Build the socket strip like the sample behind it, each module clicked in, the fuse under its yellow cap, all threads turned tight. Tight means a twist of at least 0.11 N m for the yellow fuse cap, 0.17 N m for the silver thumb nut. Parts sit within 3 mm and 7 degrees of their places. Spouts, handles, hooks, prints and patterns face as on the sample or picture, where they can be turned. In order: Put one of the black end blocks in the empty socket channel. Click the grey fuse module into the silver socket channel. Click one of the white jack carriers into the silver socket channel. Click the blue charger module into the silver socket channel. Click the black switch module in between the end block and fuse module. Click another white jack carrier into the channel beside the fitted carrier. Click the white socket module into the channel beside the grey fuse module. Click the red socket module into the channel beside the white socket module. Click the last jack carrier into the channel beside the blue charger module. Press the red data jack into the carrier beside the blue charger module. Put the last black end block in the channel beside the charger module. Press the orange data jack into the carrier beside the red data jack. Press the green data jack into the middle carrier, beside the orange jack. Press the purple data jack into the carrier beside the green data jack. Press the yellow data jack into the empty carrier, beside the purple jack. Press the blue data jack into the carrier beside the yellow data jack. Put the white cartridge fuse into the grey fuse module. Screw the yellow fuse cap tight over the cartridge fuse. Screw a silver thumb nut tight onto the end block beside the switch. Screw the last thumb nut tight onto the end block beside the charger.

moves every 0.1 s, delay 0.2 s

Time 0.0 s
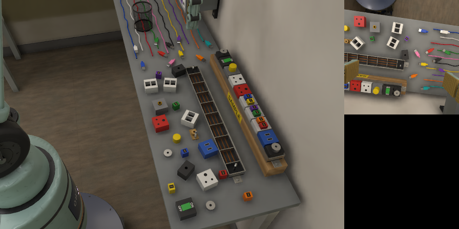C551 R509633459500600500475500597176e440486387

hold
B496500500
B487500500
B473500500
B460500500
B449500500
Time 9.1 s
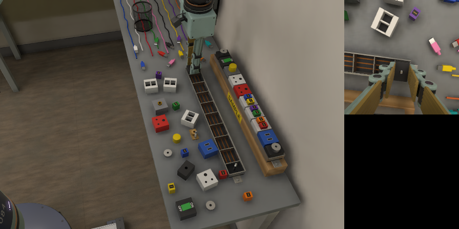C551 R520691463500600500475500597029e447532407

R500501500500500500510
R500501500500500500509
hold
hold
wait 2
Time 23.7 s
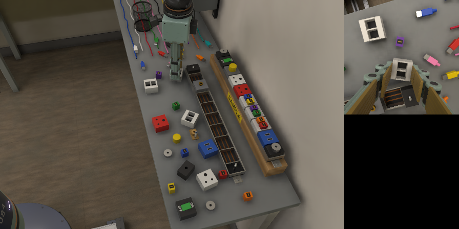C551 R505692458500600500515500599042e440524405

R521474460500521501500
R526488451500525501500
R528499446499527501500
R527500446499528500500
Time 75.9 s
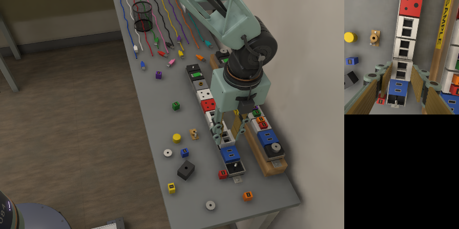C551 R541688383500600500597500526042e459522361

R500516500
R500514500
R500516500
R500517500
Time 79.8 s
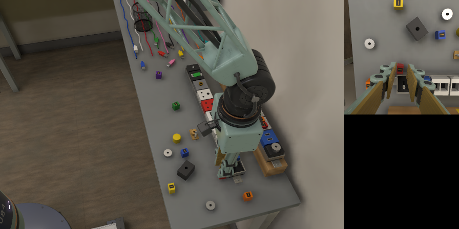C551 R536688357500600500485500599026e456516346

hold
hold
R500502500
R500505500
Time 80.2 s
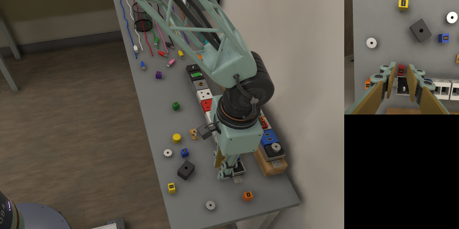C551 R536688356500600500482500598026e457517346

R500509500
R500511500
R500510500
R500507499
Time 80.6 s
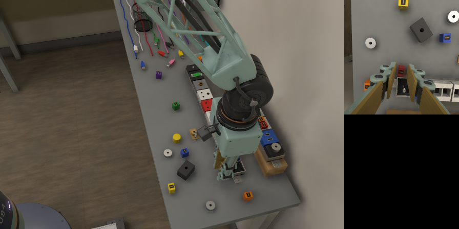C551 R536691356500600500482500598026e458518346

hold
R500501500
R500500501500500500482
hold
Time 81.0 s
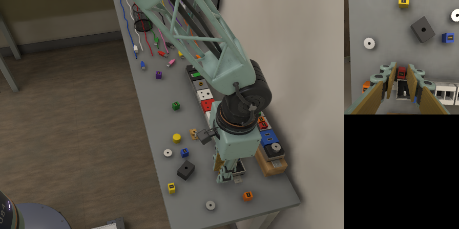C551 R536693356500600500482500598026e459519346

hold
hold
hold
hold
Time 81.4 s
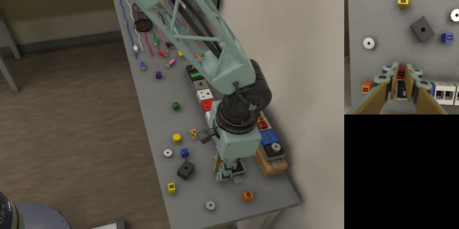C551 R536693356500600500482500598015e459519346

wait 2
R500495500
R500488501
R501476506
R503471514500499500500
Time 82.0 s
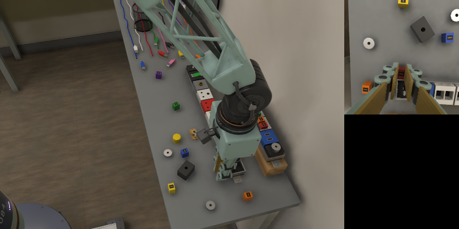C551 R536693356500600500482500598014e459519346

R505476528500497501500
R507488539500496501500
R509499546500496501500
R508503543500496500500
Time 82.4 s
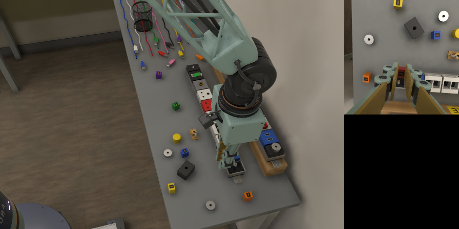C551 R537682362501600500480500598014e454515349

R506505531
R504505518502498499500
R501504507
hold
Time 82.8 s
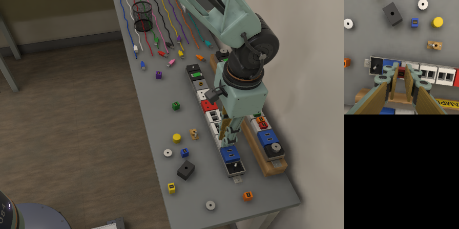C551 R540683378499600498475502597014e456518359

hold
hold
R500503500
R500506500
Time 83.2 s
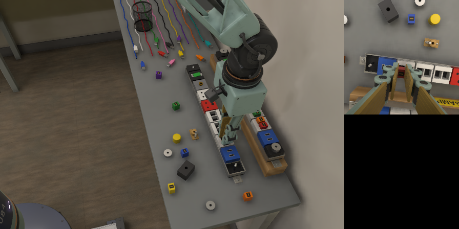C551 R540684380500600500475500597014e456519359

R500510500
R499511500
R500512500
R500513500
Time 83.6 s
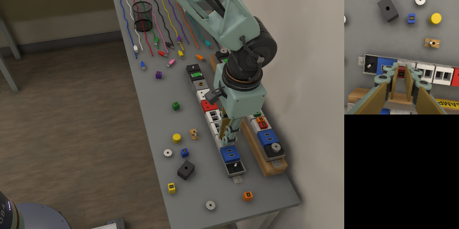C551 R540686380500600500475500597014e457520359

R500513500
R500512500
hold
hold
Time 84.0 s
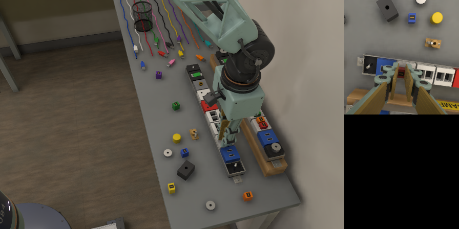C551 R540687380501600500475500597014e458520359

R500509500
R500506500
R500504500
R500502500500500501510
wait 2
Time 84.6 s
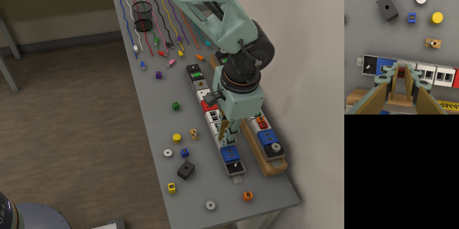C551 R540687380501600500475500597014e458520359

hold
R501498500
R502492500
R502486501
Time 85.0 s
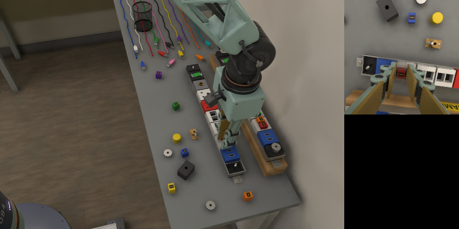C551 R540688380500600500475500597025e458521359

R503488501
R504496501
hold
hold
